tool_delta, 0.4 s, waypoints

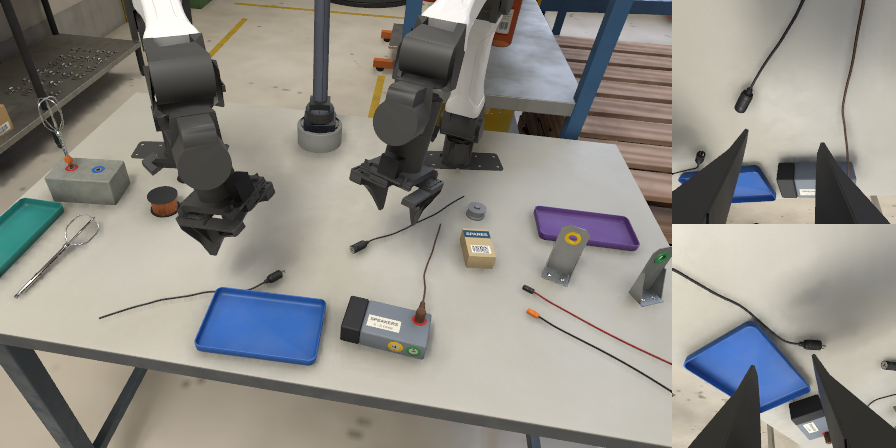R -153 484 531, 28 96 -5, 43 -8 90, 46. L 116 485 608, -18 96 -20, 81 3 -58, 58. Camera 578, 2 65 76, 100 -3 0

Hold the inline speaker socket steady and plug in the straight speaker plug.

R472514525490492447501 L487467521504489526500
